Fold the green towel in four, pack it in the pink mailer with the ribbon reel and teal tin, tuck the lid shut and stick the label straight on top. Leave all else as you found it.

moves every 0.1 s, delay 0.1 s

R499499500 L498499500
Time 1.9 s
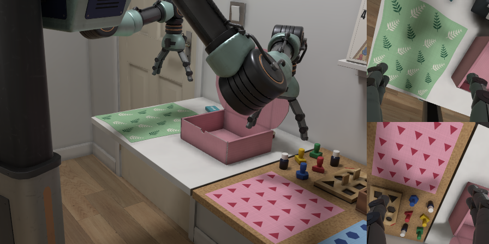C521 R560602507500600500416500554126t500425646i512574647m488574647e528552435 L487595619500600500584500446126t500575645i512426647m488426647e432543562

B500503499
R498499499 B499509495
B497519489
L496499500 B495529483
B494539478
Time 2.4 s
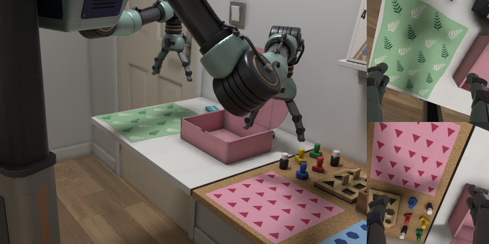C521 R555603506499600500418499557126t500425646i512574647m488574647e521552435 L486595620499600500582501443126t500575645i512426647m488426647e428544564

B494548474
B493555470
B493561466
B492565463
B492570461
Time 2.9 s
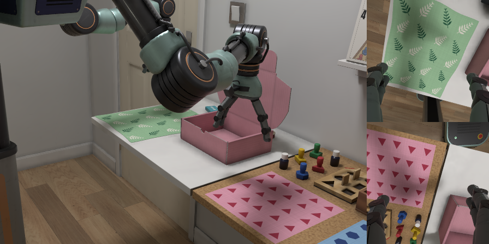C521 R531602504500600500424500566126t500425646i512574647m488574647e489552437 L475595625500600500576500434126t500575645i512426647m488426647e412543577

B491570461
B492572460
B492572460
B492569461
B492564463
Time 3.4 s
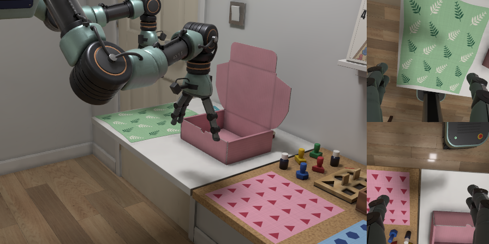C521 R500602506500600500434500576126t500425646i512574647m488574647e450552445 L462595634500600500565500424126t500575645i512426647m488426647e393543594

B492561465
B493554469
B494548473
B495539478
B495531483
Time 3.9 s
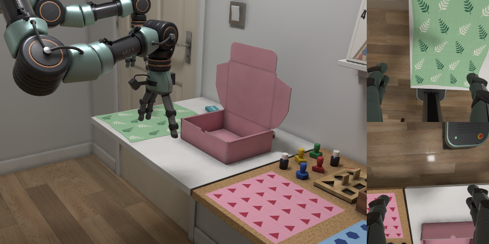C521 R479602510500600500443500582126t500425646i512574647m488574647e422552455 L454595641500600500557500418126t500575645i512426647m488426647e381543609

B497521488
B498511494
hold
R501500498
hold
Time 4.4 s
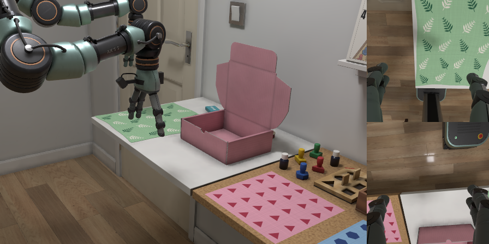C521 R474602511500600500445500583126t500425646i512574647m488574647e416552457 L452595643500600500555500417126t500575645i512426647m488426647e379543612

hold
hold
R498498503500501500500t500501500i500499500m500499500 Lt500499500i500501500m500501500
R500499508501504501500t500509500i500491500m500491500 L498500502500503500500t500491500i500509500m500509500
R504500516503509502500t500512500i500488500m500488500 L499500502500508500500t500488500i500512500m500512500
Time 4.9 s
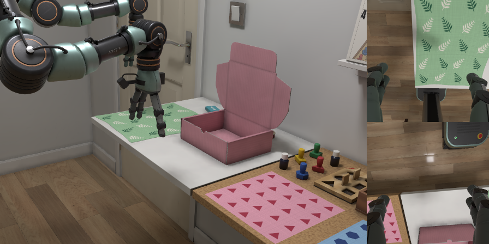C521 R475602512499600501447499585126t500427646i512571647m488571647e416553459 L452595643500600500554500416126t500573646i512428647m488428647e379543612

R508501530506517503500t500511500i500489500m500489500 L500501504500514499500t500489500i500511500m500511500
R511501543507523504500t500508499i500490499m500490499 L500502507499519499500t500491500i500511500m500511500
R513500552507527505500t500507500i500489500m500489500 L500503508499523499500t500493500i500511500m500511500
R514500557506528506500t500506500i500489500m500489500 L501503509500525499500t500494500i500511500m500511500
R513499558505528507500t500506500i500488500m500488500 L501503508500525499500t500494500i500511500m500511500
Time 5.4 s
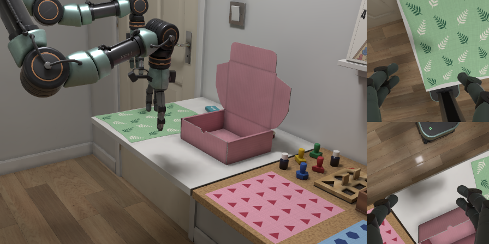C521 R480603531494599512480487597097t500441646i512555647m488555647e419561477 L453597645501600499527499404096t500559646i512445647m488445647e379543614

R513498558504529507500t500507500i500489500m500489500 L501502507499526498500t500494500i500511500m500511500
R512498558502529506500t500508500i500489500m500489500 L500502506499526498500t500493500i500511500m500511500
R512498559500528506500t500508500i500490500m500490500 L500502506500527498500t500492500i500511500m500511500
R510497559498528506500t500508500i500495500m500495500 L500502506500527499500t500491500i500505500m500505500
R510497560496529505500t500509500i500495500m500495500 L501502507499529498500t500491500i500505500m500505500
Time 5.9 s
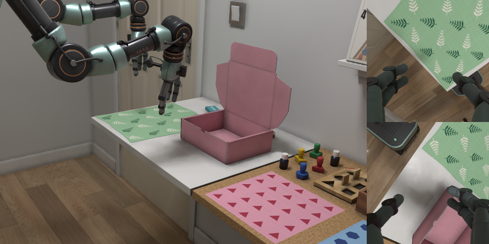C521 R486603565489597520537486592069t500453646i512539647m488539647e425560514 L454599649502600498475499403069t500548646i512461647m488461647e379541618

R508497559493528504500t500509500 L501502507499531498500t500491500
R507496559492528502500t500498500i500499500m500499500 L500503507499533498500t500497500i500501500m500501500
R506495556491528500500t500506499i500493499m500493499 L500502506500533497500t500494499i500507499m500507499
R504496548491525498500t500503500i500499500m500499500 L499502505499531497500t500497500i500501500m500501500
R502496535493519498500t500508499i500495499m500495499 L498501503500525498500t500493499i500505499m500505499
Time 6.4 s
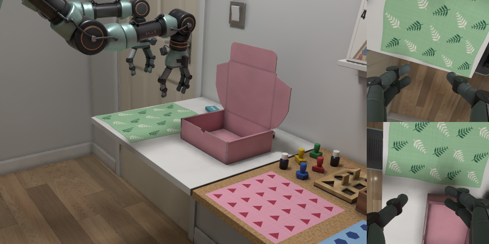C521 R490602592493599511574498568058t500459646i512534647m488534647e429549536 L455601652504600495431500428057t500539646i512465647m488465647e380539622

R501497522495512498500t500502500i500503500m500503500 L498500502500517499500t500499500i500498500m500498500
R500498509497506498500 L498499500500509499500
R499498502
hold
R499498498501500500500
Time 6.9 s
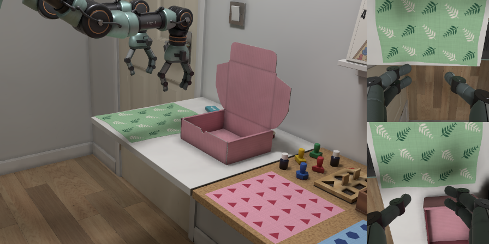C521 R490601601497600505583500556056t500463645i512536646m488536646e431539546 L455601653505600494417500445055t500537646i512465646m488465646e380538623

hold
hold
hold
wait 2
R498498498 L497497498
hold
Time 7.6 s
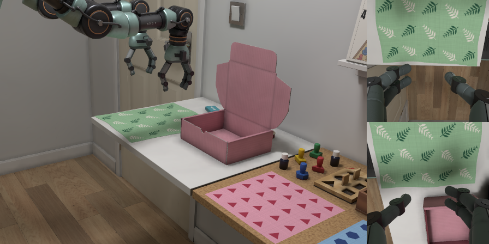C521 R490601601496600505583500556056t500463645i512536646m488536646e430540546 L455601653505600494417501445055t500537646i512465646m488465646e379539623

hold
hold
R498500499 L499500499
R498504499e502503501 L499505499e503501502
R498512499e502511501 L498512499e502509502
R498520499e502516501 L498520499e502516502
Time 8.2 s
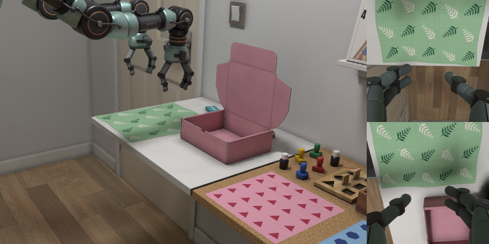C521 R490602600496600505583500556056t500463645i512536646m488536646e430542546 L455602653505600494417500445055t500537646i512465646m488465646e379541623

R499525499e503517501 L498525500e502517503
R499524499e503517501 L498524500e502517503
R499520499e503517501 L499520500e502516502
R499517499e502517501 L499517499e502516502
R498518499e502518501 L498518498e502517502
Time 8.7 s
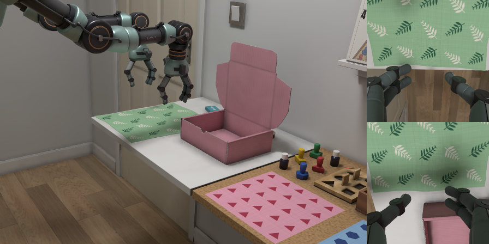C521 R490615600496600505583500556056t500463645i512536646m488536646e430553546 L455615653505600494417500445055t500537646i512465646m488465646e380551623

R498519499e502518501 L498519499e502517502
R498519499e502517501 L498519499e502517502
R499518499e503516501 L498518500e502516502
R499517500e503515501 L498517499e502516502
R499513499e502517501 L498513499e502516502
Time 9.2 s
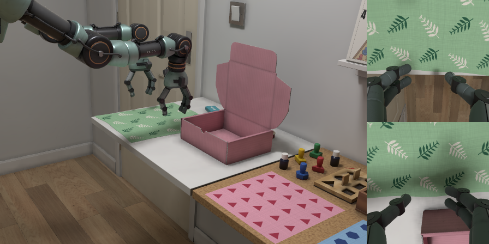C521 R490624600496600505583500556056t500463645i512536646m488536646e430561546 L455624653505600494417500445055t500537646i512465646m488465646e379560623

R498507499e502513501 L499507499e502513501
hold
hold
hold
hold
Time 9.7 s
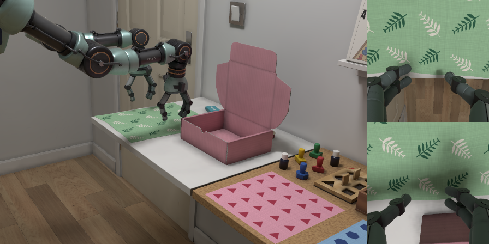C521 R490628600496600505583500556056t500463645i512536646m488536646e430567546 L455628653505600494417501445055t500537646i512465646m488465646e379566623

R499506499 L500506497
R500513498500501499500 L501513495499501499500
R499519497 L503519493
R499521498501501499500 L503521493499500498500
R499518498 L502518494
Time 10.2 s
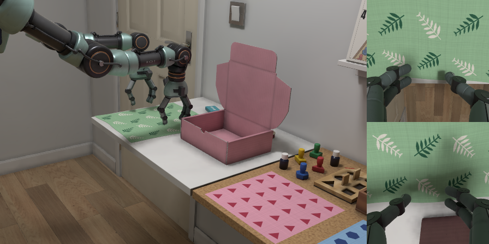C521 R490634600497600505584499555056t500463645i512536646m488536646e431567545 L457634651506600493416501445055t500537646i512465646m488465646e381564623

R499513498 L500513496
R499507499 L499506499
R498504500 L498504499
L497502499
hold
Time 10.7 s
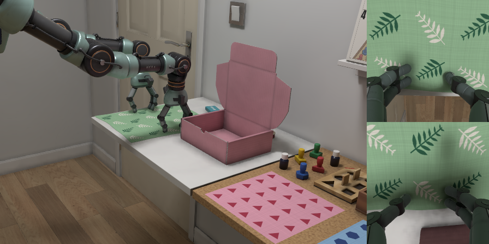C521 R490639600498600506584498554056t500463645i512536646m488536646e431566546 L458639650507599493416502445055t500537645i512465646m488465646e382561624

Lm500499501
Rm500500501
Rt500504500i500496500m500496500 Lt500496500i500504500m500503501
Rt500505500i500495500m500495500 Lt500495500i500505500m500505500
R498502499 L497502499
Rt500505500i500495500m500495500 Lt500495500i500505500m500505500
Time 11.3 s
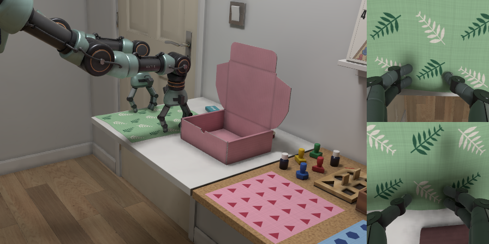C521 R490639600498600506584498554050t500466645i512532646m488533646e432566546 L458639650507599493417502445049t500534646i512468646m488467646e382561624

Rt500505500i500495500 Lt500495500i500505500m500505500
Ri500495500m500496500 Lt500495500i500505500
Rt500505500i500495500m500496500 L497502499500500500500t500495500i500505500m500504500
Rt500505500i500495500m500496500 Lt500495500i500505500m500504500
Ri500495500m500496500 Lt500495500i500505500m500504500
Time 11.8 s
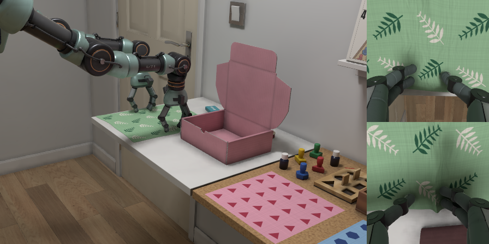C521 R490639600498600506584499555039t500471645i512526646m488529646e432566546 L457639650507599493417502445039t500529646i512475646m488471646e382562624

Rt500504500i500495500m500496500 L498503500500500499500t500495500i500505500m500504500
R498502499501500499500t500504500i500495500m500496500 Lt500495500i500505500m500504500
Rt500504500i500495500 Lt500495500i500505500m500504500
Rt500504500i500495500m500496500 L498503500501500499500t500495500i500505500m500504500
Rt500504500i500495500 Lt500494500i500505500m500504500
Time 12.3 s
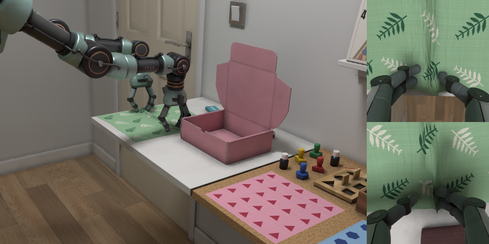C521 R490639600498600507584497554029t500476645i512519646m488524646e431567545 L457639650508599492417502445030t500526646i512481646m488476646e381562624

R499502500500500499500t500504500i500495500m500496500 L498503499501500499500t500494500i500505500m500504500
Rt500504501i500495500m500496501 Li500505500m500504500
R499502499501500499500i500495500 L499503500501500498500t500494500i500505500m500504500
R499502499501501499500t500503500i500495500m500496500 L499503500t500494500i500505500m500504500
Rt500504500i500495500m500495500 L498503500501500498500i500505500m500504500
